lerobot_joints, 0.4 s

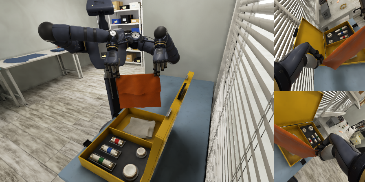R joints 113 11 -98 108 -105 91 -71, 474 33 337, 0 0 -100, 98 -21 0, 0, tips 16 36 124, 23 48 125, 6 45 125, -10 43 56, -22 42 51. L joints 54 48 -26 114 63 -96 20, 529 246 337, 1 0 -100, -93 37 -1, 0, tips 14 -38 124, 24 -48 125, 5 -49 125, -10 -43 56, -22 -42 51. Torso joints 754. Base. Camera 1191 13 622, -86 15 -48, 21 98 -7
{"right_j1.pos": 113.0, "right_j2.pos": 10.6, "right_j3.pos": -98.1, "right_j4.pos": 108.4, "right_j5.pos": -104.7, "right_j6.pos": 91.5, "right_j7.pos": -70.8, "right_grip.pos": 0, "right_thumb_x.pos": 16.4, "right_thumb_y.pos": 36.3, "right_thumb_z.pos": 124.1, "right_index_x.pos": 22.6, "right_index_y.pos": 48.4, "right_index_z.pos": 125.1, "right_middle_x.pos": 5.9, "right_middle_y.pos": 45.0, "right_middle_z.pos": 124.6, "right_ring_x.pos": -10.0, "right_ring_y.pos": 43.1, "right_ring_z.pos": 55.8, "right_little_x.pos": -21.9, "right_little_y.pos": 42.0, "right_little_z.pos": 51.1, "left_j1.pos": 53.5, "left_j2.pos": 48.1, "left_j3.pos": -25.8, "left_j4.pos": 114.3, "left_j5.pos": 63.3, "left_j6.pos": -95.9, "left_j7.pos": 20.0, "left_grip.pos": 0, "left_thumb_x.pos": 13.6, "left_thumb_y.pos": -38.4, "left_thumb_z.pos": 124.4, "left_index_x.pos": 24.1, "left_index_y.pos": -47.5, "left_index_z.pos": 124.8, "left_middle_x.pos": 5.5, "left_middle_y.pos": -48.6, "left_middle_z.pos": 124.8, "left_ring_x.pos": -10.1, "left_ring_y.pos": -43.4, "left_ring_z.pos": 55.8, "left_little_x.pos": -21.9, "left_little_y.pos": -41.7, "left_little_z.pos": 50.6, "t1.pos": 753.9, "forward.pos": 0.0, "left.pos": 0.0, "turn_left.pos": 0.0}

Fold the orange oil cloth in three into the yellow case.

{"right_j1.pos": 113.0, "right_j2.pos": 9.8, "right_j3.pos": -98.2, "right_j4.pos": 107.6, "right_j5.pos": -104.4, "right_j6.pos": 92.0, "right_j7.pos": -70.0, "right_grip.pos": 0, "right_thumb_x.pos": 18.8, "right_thumb_y.pos": 65.3, "right_thumb_z.pos": 110.8, "right_index_x.pos": 19.1, "right_index_y.pos": 33.9, "right_index_z.pos": 118.6, "right_middle_x.pos": 4.3, "right_middle_y.pos": 33.3, "right_middle_z.pos": 116.7, "right_ring_x.pos": -10.0, "right_ring_y.pos": 42.7, "right_ring_z.pos": 55.7, "right_little_x.pos": -21.4, "right_little_y.pos": 41.3, "right_little_z.pos": 51.3, "left_j1.pos": 53.9, "left_j2.pos": 47.7, "left_j3.pos": -26.0, "left_j4.pos": 112.9, "left_j5.pos": 63.5, "left_j6.pos": -95.4, "left_j7.pos": 18.4, "left_grip.pos": 0, "left_thumb_x.pos": 18.4, "left_thumb_y.pos": -67.9, "left_thumb_z.pos": 111.1, "left_index_x.pos": 18.7, "left_index_y.pos": -33.7, "left_index_z.pos": 118.5, "left_middle_x.pos": 4.9, "left_middle_y.pos": -36.3, "left_middle_z.pos": 117.6, "left_ring_x.pos": -10.2, "left_ring_y.pos": -43.0, "left_ring_z.pos": 55.7, "left_little_x.pos": -21.4, "left_little_y.pos": -41.4, "left_little_z.pos": 50.8, "t1.pos": 753.9, "forward.pos": 0.0, "left.pos": 0.0, "turn_left.pos": 0.0}
